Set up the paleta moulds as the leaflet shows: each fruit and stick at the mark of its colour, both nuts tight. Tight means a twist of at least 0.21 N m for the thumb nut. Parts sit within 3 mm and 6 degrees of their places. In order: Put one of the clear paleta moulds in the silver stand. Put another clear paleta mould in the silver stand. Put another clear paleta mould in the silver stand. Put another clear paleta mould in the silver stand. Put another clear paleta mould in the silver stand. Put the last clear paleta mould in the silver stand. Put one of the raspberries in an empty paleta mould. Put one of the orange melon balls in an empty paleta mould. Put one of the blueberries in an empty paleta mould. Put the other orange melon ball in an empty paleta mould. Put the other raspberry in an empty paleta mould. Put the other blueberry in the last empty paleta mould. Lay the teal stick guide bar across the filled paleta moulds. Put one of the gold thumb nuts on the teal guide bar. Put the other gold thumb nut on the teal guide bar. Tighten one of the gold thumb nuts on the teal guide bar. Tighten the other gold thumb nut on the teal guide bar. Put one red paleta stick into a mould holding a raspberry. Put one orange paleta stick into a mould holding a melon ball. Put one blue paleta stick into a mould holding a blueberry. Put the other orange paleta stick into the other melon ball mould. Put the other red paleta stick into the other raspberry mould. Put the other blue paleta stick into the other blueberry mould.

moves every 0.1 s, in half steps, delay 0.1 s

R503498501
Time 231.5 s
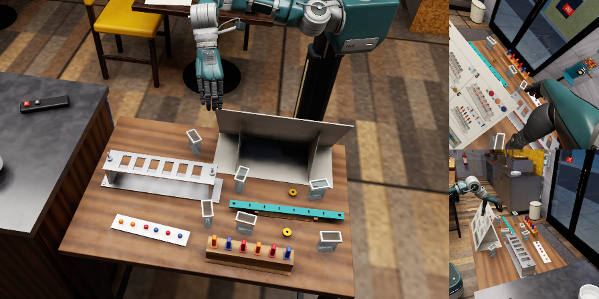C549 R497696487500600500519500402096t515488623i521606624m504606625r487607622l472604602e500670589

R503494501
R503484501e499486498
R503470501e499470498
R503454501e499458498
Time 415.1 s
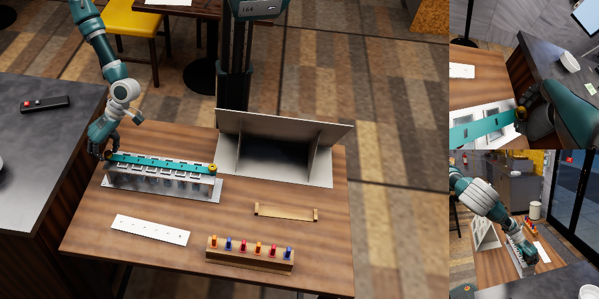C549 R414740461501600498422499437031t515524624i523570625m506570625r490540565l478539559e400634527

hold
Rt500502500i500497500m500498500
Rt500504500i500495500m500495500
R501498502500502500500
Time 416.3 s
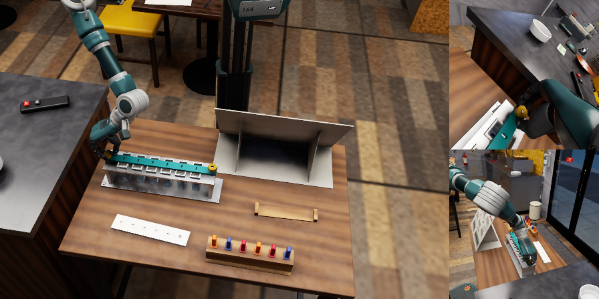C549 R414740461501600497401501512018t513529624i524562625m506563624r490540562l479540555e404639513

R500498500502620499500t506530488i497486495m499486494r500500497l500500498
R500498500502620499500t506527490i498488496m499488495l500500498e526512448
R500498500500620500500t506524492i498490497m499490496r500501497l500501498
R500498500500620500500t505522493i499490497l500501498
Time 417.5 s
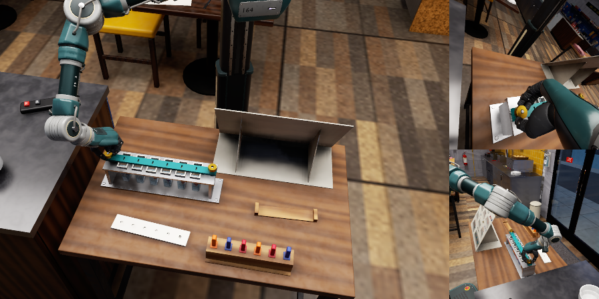C549 R413741461500600499586500551019t514529624i524563625m506564625r490543556l478542551e406644509

R501498502497600499500
R500498500498582501500t508521493i497489497m499488495
R503498501500494500500
Rt511522493i497488496
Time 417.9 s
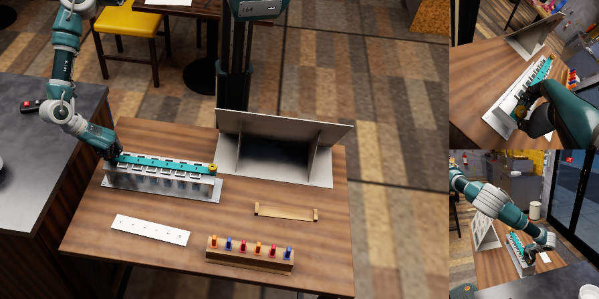C549 R413741461500600499600500510018t511530624i524564625m505563624r490543556l478542551e403641517

hold
Rm501493497
hold
Rt506519494i498489496m500494497
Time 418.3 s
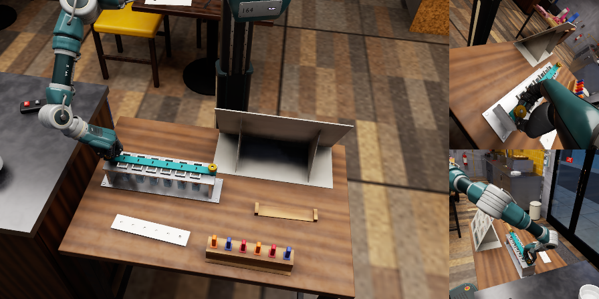C549 R414741461501600499598500520019t514529624i524564625m506561624r490543556l478542551e404642515

R501498508501496502500t503508498i499495499m500497499
R500498511499492503500t500499500i500501500m499500500
R500498511500474500500t500499500i500501500m500501500
R499498509500454500500t500499500i500502500m500502500
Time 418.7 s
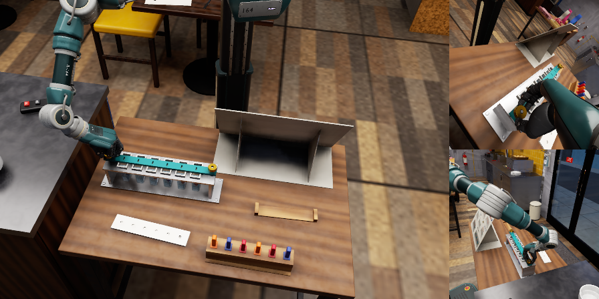C549 R414740461500600498597501524022t513527624i524565625m505562625r490543556l478542551e404642515

R500500506501430502500t501499500i500502500m500501499
R501500502501414502500t501497500i500504500m500502499
R503498501501404502500t501497500
R503498501500402500500e521508459
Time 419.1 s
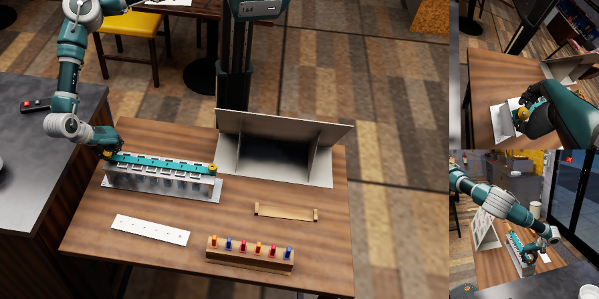C549 R413741462500600498573501569028t514525624i524568625m505566624r490543556l478542551e406645509

R503498503500402500500m500501500r500499501l500499501
R503498501501404502500m501502501r500499502
R503498501501416502500t500501500m501502501r500498506l501498505
R503498501501430502500m501502501r500499504l501499504
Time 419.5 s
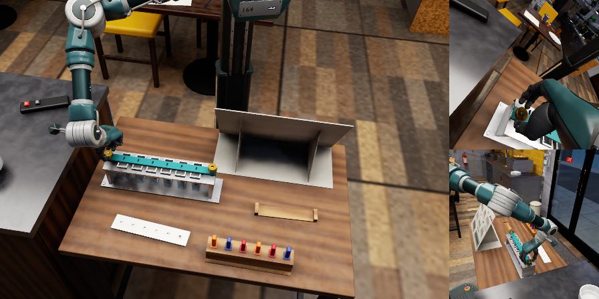C549 R413741462500600498506502600030t515523624i524569625m506568625r490542559l478540553e410645503

R503498503501456502500r500497504
Rm500501500r500498503l501499503
R503498501500498500500r500499503
Rl500500502
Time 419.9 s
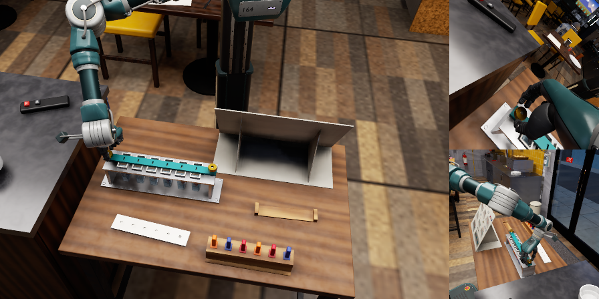C549 R413741462500600498487502599031t515524624i524569625m506569625r490539564l479539557e410645503

Rr500501501l500500501
R501498504500500500500r500501501l500500501
Rr500501501l500500501
Rt500504500i500496500m500496500r500500501l500500501
R503500501t500510500i500490500m500490500
R504500501500502500500t501507498i500497499m500498499
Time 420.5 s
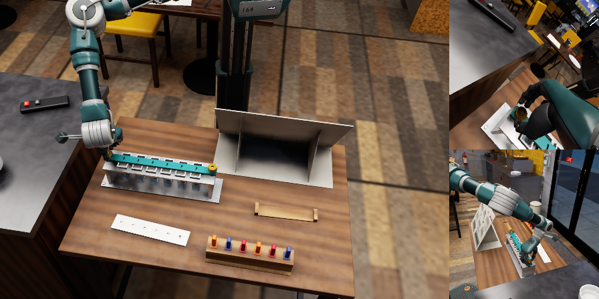C549 R413741462500600498487502599027t515525624i524567625m506567625r490540566l479539559e410645503

Rt502519494i499494498m500495497r500501498l500501498
R503500503500502500500t504531487i498489495m499488493r500500497l501500497
R501498504t504535484i498485494m499485493r500500497l501501497
R502498506500504500500t504536484i497482493m500483493r500500497l501501498
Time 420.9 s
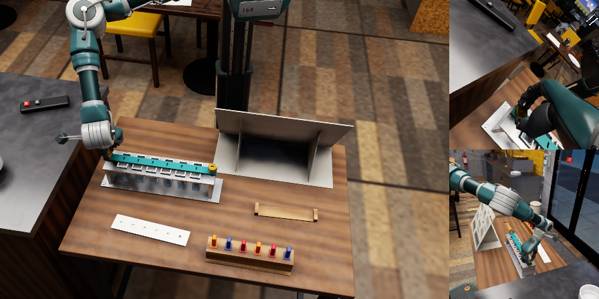C549 R414741461500600498488502599019t516530623i524564624m505564624r490540563l479539557e410645502

R502496506500506500500r500500497l500500498
R502496506500510500500t503535484r500500497l500500498
R502498506500518500500r500500497l500500498
R501498504500524500500
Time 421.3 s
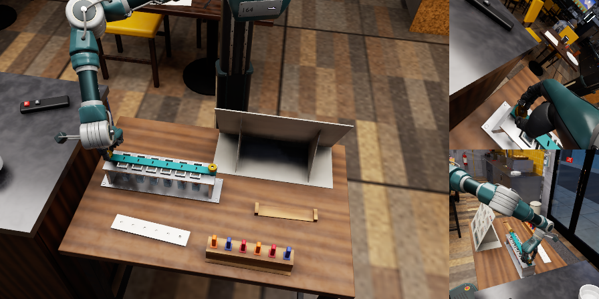C549 R414741461500600498493502600019t515530624i523564624m507564624r490540560l479540554e410645502

R502498506500524500500i498483494r500501498l500501498
R502498506500524500500
R504498505500524500500
R504498505500524500500t508536483i498485494m498483492r499501498l500501499
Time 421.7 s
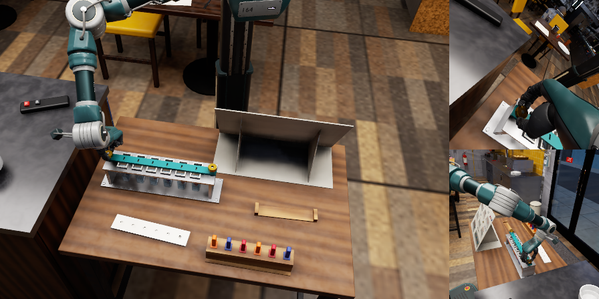C549 R413741461500600498508502600018t512530624i523562624m507564624r491541558l479541552e410646503

R504498505500524500500
R506498504500520500500
Rt511535484i497486495r500502499l500500499
hold
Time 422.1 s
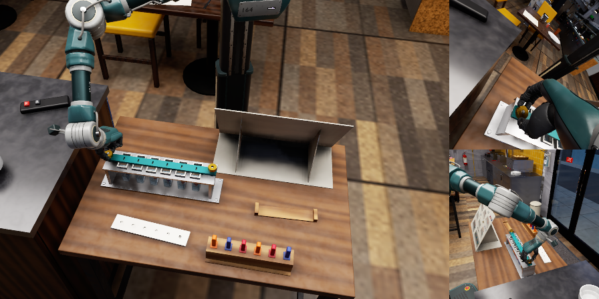C549 R413741461500600498524502597017t509531623i525561624m506564624r490542556l478542551e410646503

R504496505500502500500
Rt513535484
R504498505500504500500
R504498505500512500500t514534485
R504498505500520500500
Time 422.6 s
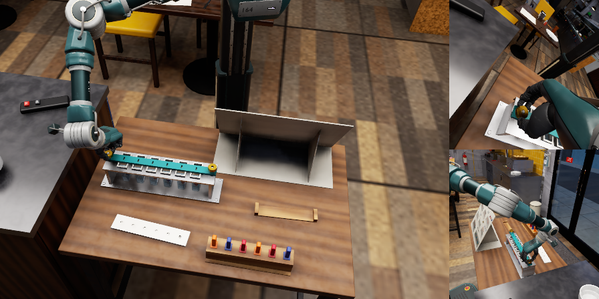C549 R413741461500600498527502596017t510530623i525561624m505564624r490543556l478542551e410646503

R504498505500524500500
R504498505500522500500
R506498504500516500500t515533485i496487495m500484493
R506498504500512500500
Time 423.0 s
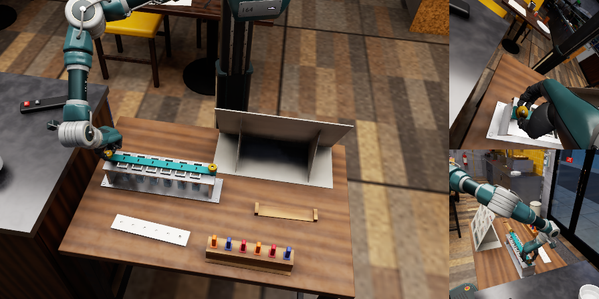C549 R413741461500600498539502592017t510530623i525561624m506564624r490543556l478542551e409646504

R505498502500510500500t516533485
R503498503500498500500
hold
hold
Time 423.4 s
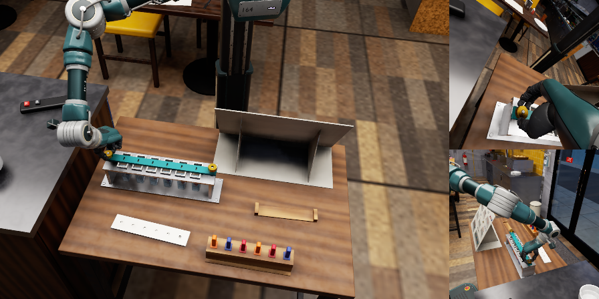C549 R413741461500600499539501592018t511530623i524562624m507564624r490543556l478542551e409646504

hold
Rt516534485
Rt511521493i498491497m499490496
Rt502504499i500498499m500498499
R501498504500500500500t500499500i500501500m500501500
Rt500499500i500502500m500501500
R503490503t501499500i500502500m500502500
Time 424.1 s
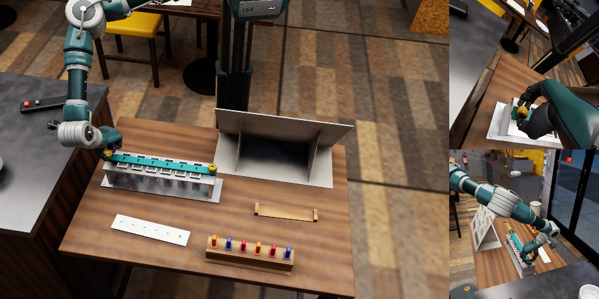C549 R413741462500600499539501592023t510527624i524564624m506566625r490543556l478542551e409646504

R505474502t501499500i500503500m500502500
R515462501498496501500t502493500i500508500m500507500r500498502l500499502
R539460497498488501500t503490500i499510500m500509500r500499504l500499503
R567468491500470500500t503493501i499507501m500506501r500498507l501498506
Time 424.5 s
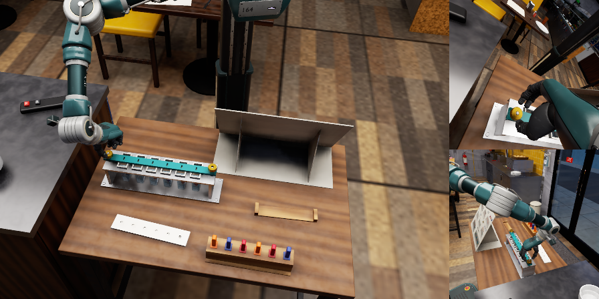C549 R416735461500600498536502593036t512521624i524571625m506573625r490542558l478541552e408643506

R591476487500444500500l501500504
R603484485500422500500t501500500r500500504l500500502
R605488486500410500500i500501500r500500502l500500502
R602490488501406502500r500500502
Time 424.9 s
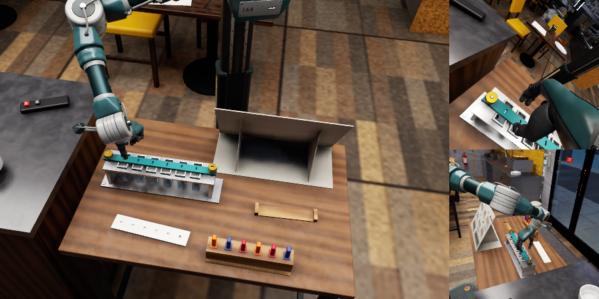C549 R436731458500600498487502599041t514518624i524575625m506575626r490541563l478540557e412645499

R600492488501406502500r500500502e541508443
R600494488500406500500r500500502l500500501
R599494486500406500500r500499501
R599496486500404500500l501500501
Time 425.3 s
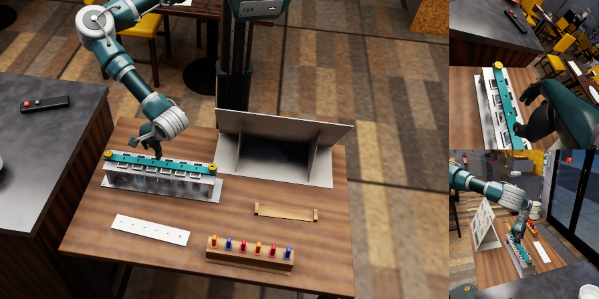C549 R456730455501600498428502570042t514518624i524576625m506575626r490541566l478540558e421647488

R600496488500406500500
R602498488500406500500
R602498488501406502500l500499501e557502452
R602502488501412502500e562498453
